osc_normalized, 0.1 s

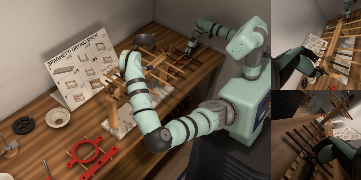R 536 -377 34, 0 11 -99, 4 99 11, 17, tips 13 25 105, 18 54 105, 3 54 105. L 440 330 386, 0 0 -100, -87 50 0, 35, tips 12 -16 105, 18 -63 105, 4 -63 105. Base. Camera -174 992 1250, 45 -53 -72, -76 -65 1

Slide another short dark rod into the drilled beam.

[-0.001, 0.000, -0.017, 0.000, 0.000, 0.000, 0.57, 0.000, 0.000, 0.000, 0.000, 0.000, 0.000, 0.000, 0.000, 0.000, 0.000, 0.000, 0.000, 0.000, 0.000, 0.000, 0.15, 0.000, 0.000, 0.000, 0.000, 0.000, 0.000, 0.000, 0.000, 0.000, 0.000, 0.000, 0.000]
